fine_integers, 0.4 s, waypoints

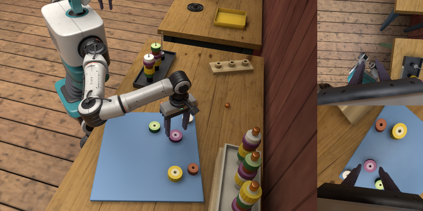R 194 -619 68, 0 0 -100, -99 11 0, 68. L 283 193 239, 1 0 -100, 79 -62 1, 40. Base. Camera -195 -1095 870, 37 57 -73, 84 -54 0
19395,-61868,6843,-20869,23423,-25,6754,28303,19272,23927,28208,13711,170,4029,0,0,0

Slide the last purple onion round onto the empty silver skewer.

19476,-61797,3348,-20866,23428,-45,6754,28309,19275,23917,28211,13712,170,4029,-26,-5,-2
